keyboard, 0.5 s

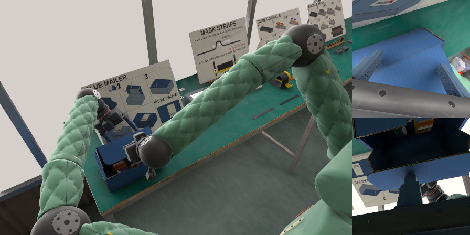R -165 593 572, -44 56 70, -85 0 -53, 0. L -237 679 698, 51 86 -6, 86 -49 15, 105. Base. Camera 782, -3 64 77, 100 4 0

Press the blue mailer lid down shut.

R> a7 f29 w11 L> f1 e1 x1
